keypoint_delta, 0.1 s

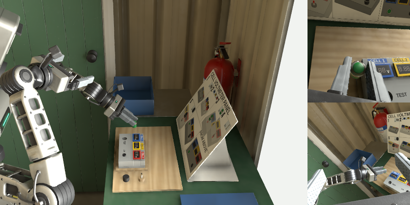R -222 416 915, 46 23 86, 80 32 -51, 110. L -69 781 1207, 79 59 -16, -20 0 -98, 23. Camera 880, 1 50 87, 100 -2 0

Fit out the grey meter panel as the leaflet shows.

R500500500 L476501462502499510498499491
